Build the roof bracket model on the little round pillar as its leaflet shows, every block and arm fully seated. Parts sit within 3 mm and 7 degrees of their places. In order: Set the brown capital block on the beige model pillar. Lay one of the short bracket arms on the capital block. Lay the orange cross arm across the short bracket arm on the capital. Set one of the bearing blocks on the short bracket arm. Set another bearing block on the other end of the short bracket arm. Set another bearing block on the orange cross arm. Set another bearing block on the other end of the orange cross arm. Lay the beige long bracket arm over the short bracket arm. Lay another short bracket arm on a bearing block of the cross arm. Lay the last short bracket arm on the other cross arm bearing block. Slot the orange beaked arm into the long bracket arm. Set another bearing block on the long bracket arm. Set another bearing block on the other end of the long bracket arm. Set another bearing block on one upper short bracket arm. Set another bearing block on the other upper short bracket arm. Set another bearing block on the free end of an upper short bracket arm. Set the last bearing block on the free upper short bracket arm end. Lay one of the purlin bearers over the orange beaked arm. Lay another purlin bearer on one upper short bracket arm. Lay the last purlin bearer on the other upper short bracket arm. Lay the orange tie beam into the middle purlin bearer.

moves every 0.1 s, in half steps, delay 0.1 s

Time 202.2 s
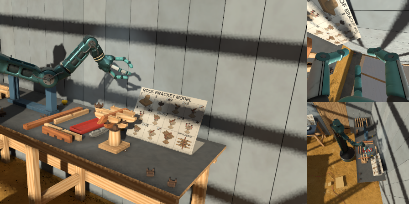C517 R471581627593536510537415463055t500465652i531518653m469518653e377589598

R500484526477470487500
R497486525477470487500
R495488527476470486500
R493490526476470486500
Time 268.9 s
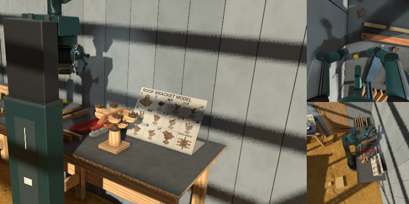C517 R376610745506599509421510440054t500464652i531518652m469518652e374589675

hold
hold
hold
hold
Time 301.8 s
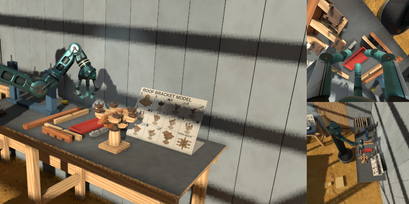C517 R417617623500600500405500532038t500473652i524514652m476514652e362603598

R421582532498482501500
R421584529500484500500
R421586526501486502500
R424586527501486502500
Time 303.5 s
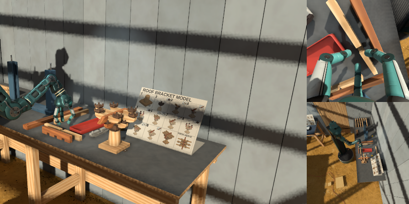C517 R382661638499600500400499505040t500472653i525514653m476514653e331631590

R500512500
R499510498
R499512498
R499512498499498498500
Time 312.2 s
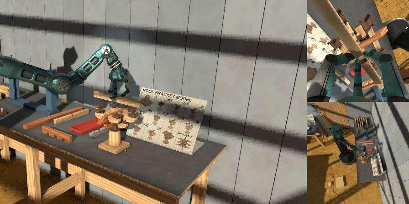C517 R460612606498600496400498507018t500485650i521512653m489506651e395592586

hold
hold
R503526498
R502546499500498500500
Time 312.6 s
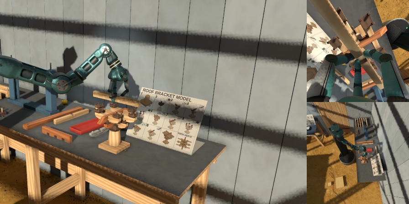C517 R460612606498600496400499507018t500485650i521512653m489506651e395592586

R500540500
hold
hold
hold
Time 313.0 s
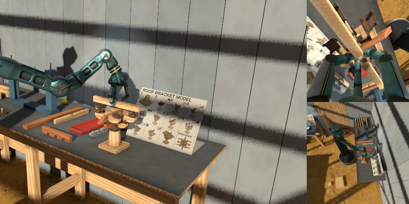C517 R460618606498600496400499506018t500485650i521512653m489506651e394596585

R500502500500502500500
R500506500499502498500
R500508500499502498500
R499506498
R499506498
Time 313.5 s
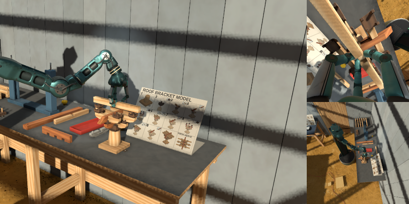C517 R460619606499600495400499507018t500485650i521512653m489506651e393597585

R499506498
R500506500
R500506500
R500506500
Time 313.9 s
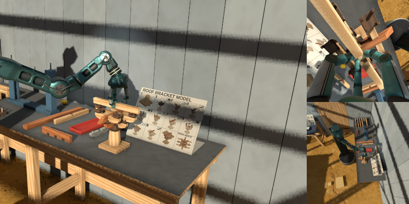C517 R460621606499600495400499507018t500485650i521512653m489506651e393598585

R500506500
R500504500
hold
R500502500
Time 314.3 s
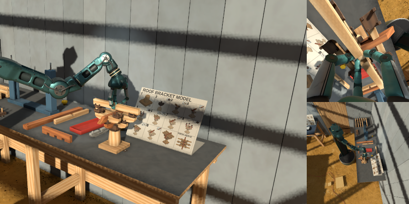C517 R460622606499600495400499507018t500486650i521512653m489506651e393598585

hold
hold
hold
Rt500495500i503502500m497502500
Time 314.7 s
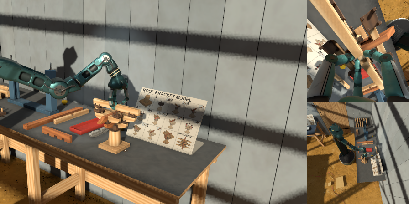C517 R460622606499600495400499507018t500486650i521512653m489506651e392598585

Rt500496499i503502499
Rt500496499i503502499
Rt500497500i503502499m497502500
Rt500499501i503502501m497502500
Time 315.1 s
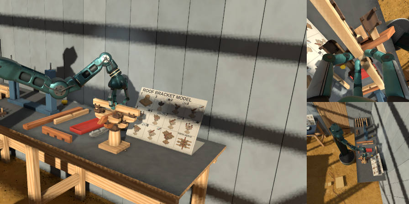C517 R460622606499600495400499507025t500482649i524514653m487508651e392598585

Ri502501501m497502500
Rt500499502i501500500m496502501
Rt500497502
Rt500497502m498501501
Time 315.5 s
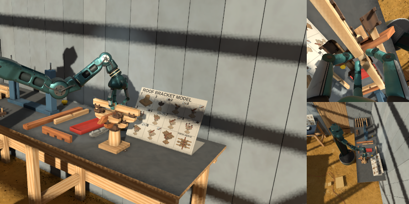C517 R460622606499600495400499507031t500480651i527516653m483510651e392598585

hold
Rt500499501
Rm500500501
R500496500
R500478500
R500458500
R500444500
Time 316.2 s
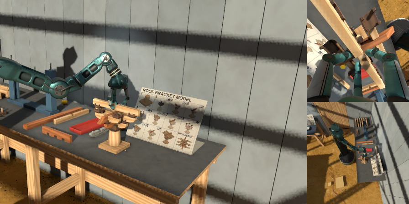C517 R460621606499600495400499507034t500477652i527515653m481511653e393598585

R497448500
R499466498
R500488500
hold
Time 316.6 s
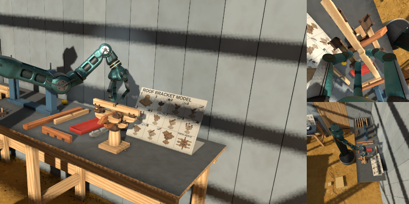C517 R460611606499600495400500507034t500477652i527515653m482511653e395592586

hold
hold
R471494521500494500500t500496500i497498500m495503500
R441490544501488502500t500490500i502501500m490506500
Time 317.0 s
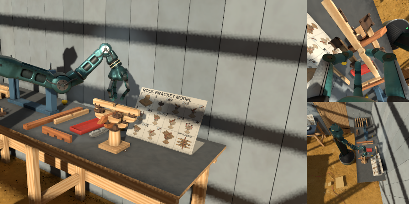C517 R460611606499600495400499507034t500477652i527515653m481511653e395592586

R420488563503484500500
R415488567502484499500
R411492568500484500500
R411498568501484502500
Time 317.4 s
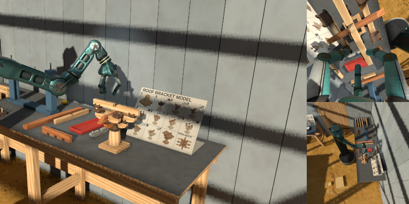C517 R444609619500600496400500496049t500467652i528516653m472516653e389597593

R413508564502484503500
R413522558501482502500
R415544544501482502500
R417562530501482502500
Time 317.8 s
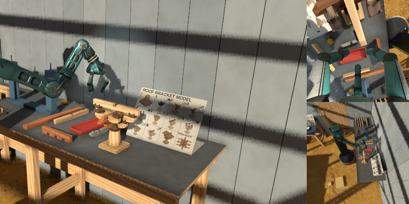C517 R426611632500600497401500484049t500467652i529517653m472516653e379603600

R417570515501484502500
R416570503503486500500
R412568495504488502500
R411566491502488503500
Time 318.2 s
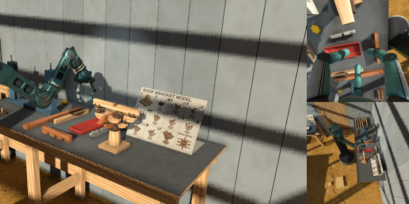C517 R409625634501600499404500473049t500467652i529517653m472516653e366617599

R412562488501490502500
R413558487500494500500
R420548486498496501500
R434536488498496501500
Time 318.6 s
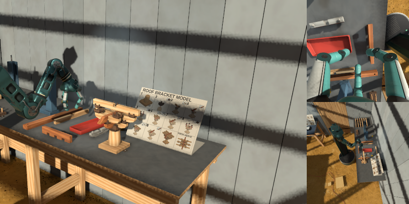C517 R391638632501600500405501468049t500467652i529517653m472516653e352629591

R464520493
R488508497
hold
hold
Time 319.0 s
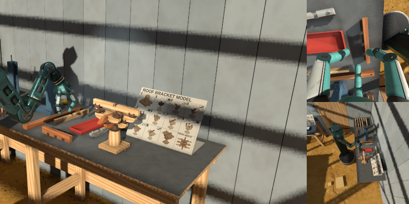C517 R384641631500600500406500466049t500467652i529517653m472516653e345633587

B502500503
B508500511
B517500523
B527501534
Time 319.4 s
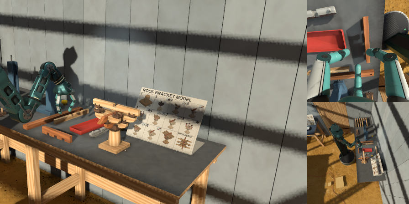C517 R383641633500600500407500464049t500467652i529517653m472516653e346633588

R504502502 B536501545
B543502554
B550502563
R500500503 B555503571
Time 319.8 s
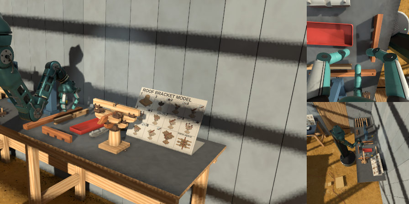C517 R387641644500600500413500451049t500467652i529517653m472516653e355633593

B558504577
B561504583
B562504582
B561504581
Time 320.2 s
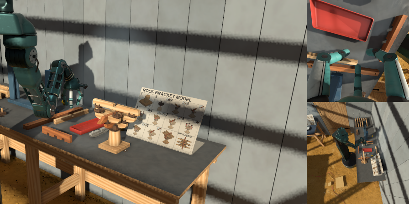C517 R388641662500600500425500433049t500467652i529517653m472516653e368633605

B559504580
B555504574
B550504567
B543503558
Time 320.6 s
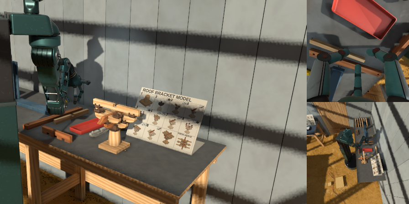C517 R386641680500600500442500419049t500467652i529517653m472516653e378633620

B535502546
B527502534
R499498496 B518501524
B509501511
